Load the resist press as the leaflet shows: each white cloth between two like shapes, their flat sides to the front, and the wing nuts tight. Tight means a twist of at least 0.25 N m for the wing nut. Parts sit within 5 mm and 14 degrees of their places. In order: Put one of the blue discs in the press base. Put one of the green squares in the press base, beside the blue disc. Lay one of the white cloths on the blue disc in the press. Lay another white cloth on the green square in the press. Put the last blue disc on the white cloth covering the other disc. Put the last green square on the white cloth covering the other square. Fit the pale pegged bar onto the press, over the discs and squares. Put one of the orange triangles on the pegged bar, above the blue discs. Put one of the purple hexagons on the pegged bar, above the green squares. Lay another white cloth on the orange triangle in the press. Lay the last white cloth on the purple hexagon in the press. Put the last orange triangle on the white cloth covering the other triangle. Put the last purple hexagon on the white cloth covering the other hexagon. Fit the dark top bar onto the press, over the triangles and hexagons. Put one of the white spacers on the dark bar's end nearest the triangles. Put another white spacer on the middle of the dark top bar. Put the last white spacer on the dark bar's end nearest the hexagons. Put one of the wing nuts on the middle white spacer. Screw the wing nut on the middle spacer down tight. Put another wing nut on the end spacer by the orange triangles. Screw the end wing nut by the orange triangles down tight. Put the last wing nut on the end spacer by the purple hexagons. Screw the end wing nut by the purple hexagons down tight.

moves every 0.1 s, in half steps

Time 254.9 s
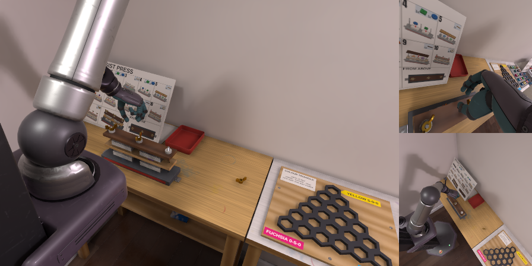C534 R448629455500600500590500543025t515527624i523567625m506567625r490540566l479539559e456508400

R645512458502438498500
R645514458500434498500
R645514458500434500500e568486418
R645514458500432500500e581498415
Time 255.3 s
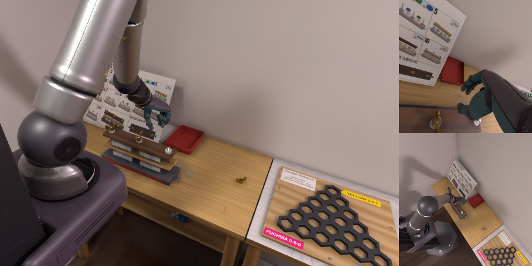C534 R471631450500600500569499572027t515526624i523568625m506568625r490540566l478539559e465504386

R644516456500430500500e601512409
R644516456500430500500e615530398
R647516457500430500500
R649514457500432500500
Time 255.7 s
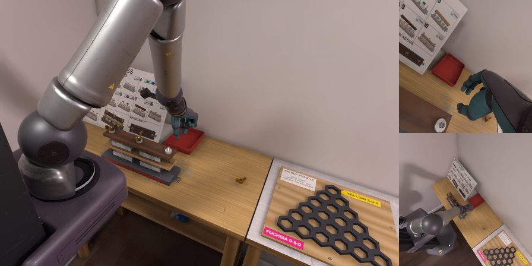C534 R490634444500600500541500591027t515526624i523568625m506568625r490540566l478539559e482507372

R649514459502434500500
R649514459502436500500
R649514459502440500500
R649514459502442500500
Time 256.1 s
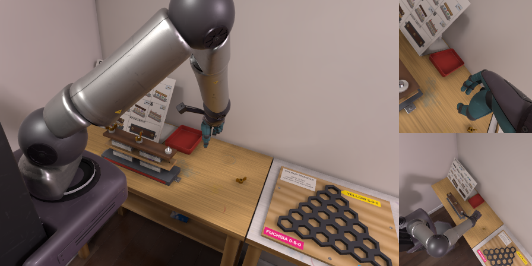C534 R514636438500600500507500600027t515526624i523568625m506568625r490540566l478539559e499519354

R647514459502446500500e569590448
R645520460502450500500
R637536461500458500500
R623558464500464500500
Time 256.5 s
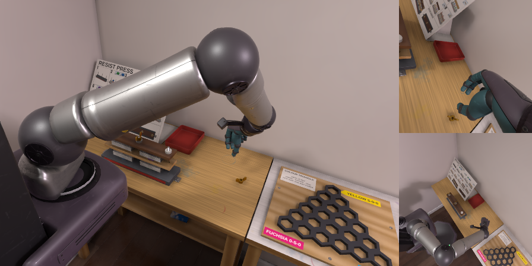C534 R540641431500600501476499597027t515526624i523568625m506568625r490540566l478539559e509533347

R596588471500476500500
R565610479
R535612489
R513598495
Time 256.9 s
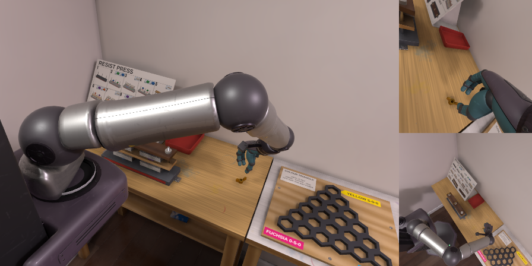C534 R551657428499600501468499595027t515526624i523568625m506568625r490540566l478539559e517551349

R504564497
hold
hold
hold
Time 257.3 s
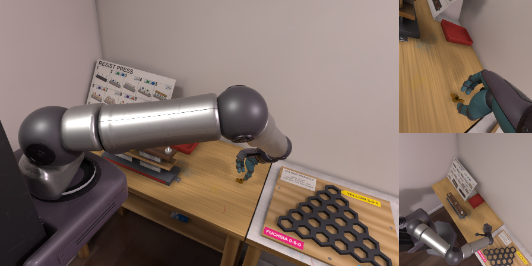C534 R551663428500600501468499595027t515526624i523568625m506568625r490540566l478539559e519557350

hold
R496498501
hold
R496510501
R494532503
R493548503
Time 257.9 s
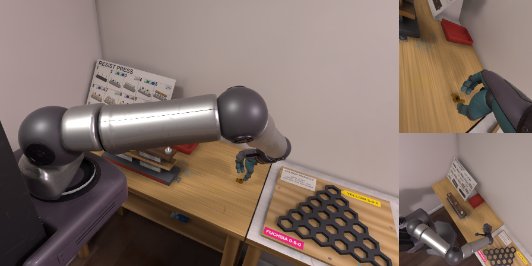C534 R551665428500600501468499595027t515526624i523568625m506568625r490540566l478539559e519558350

R494550501500502500500
R494538501
R496522499
hold
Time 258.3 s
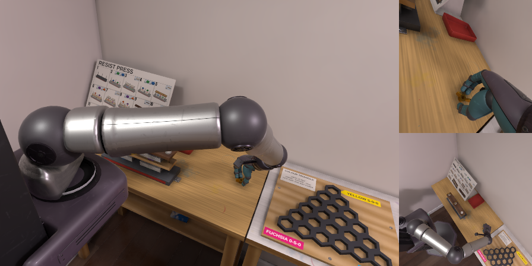C534 R550672429499600501469499595027t515526624i523568625m506568625r490540566l478539559e520563351

hold
R498500498
hold
Rt500504500i500495500m500496500
hold
Rt500504500i500495500m500495500
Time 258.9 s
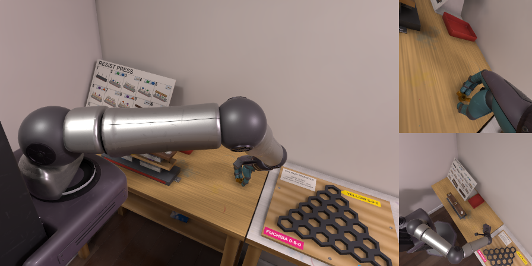C534 R551672429500600500469499595022t515527624i523564625m506565625r490540566l478539559e520563351

Rt500505500i500495500m500495500
Ri500495500m500495500
Rt500505500i500495500m500495500
R498500500t500506500i500494500m500495500
